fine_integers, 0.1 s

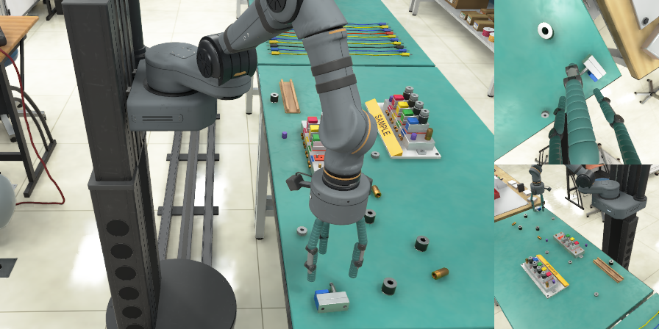R 375 -429 54, 2 -5 -100, 8 -100 5, 78. Base. Camera 165 -1079 759, 5 81 -58, 100 -5 3
37457,-42903,5367,30886,1274,201,7775,0,0,0

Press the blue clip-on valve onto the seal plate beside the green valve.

37164,-45239,4567,29974,1379,77,7776,1,10,0
